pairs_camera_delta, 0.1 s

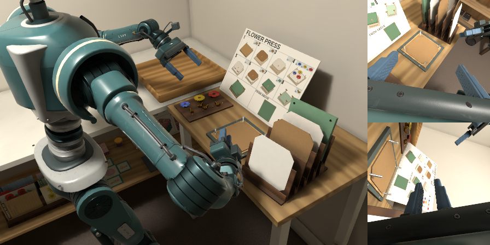R 132 41 1007, 9 -61 78, -54 -69 -48, 22. L 20 -192 1144, 71 71 -3, -56 53 -63, 110. Base. Camera 793, -9 -80 -60

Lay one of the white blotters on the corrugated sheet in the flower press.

R: position x=+11 y=-3 z=-21 rotation rx=-6.1 ry=-3.6 rz=-13.7 | L: position x=+0 y=+0 z=+0 | base forward=+0 left=+0 turn_left=+0.0
